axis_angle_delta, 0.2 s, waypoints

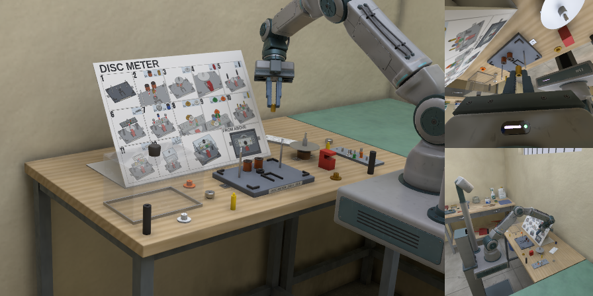R 578 37 175, -46 37 -81, -62 -78 0, 13. Base. Camera -737 1323 631, 73 -61 -31, -63 -78 5

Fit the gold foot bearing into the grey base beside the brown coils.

position: -2.5 3.6 -0.6; rotation: -0.04 -0.07 1.00 10.1; gripper: 0.9
base: 0.0 0.0 0.0
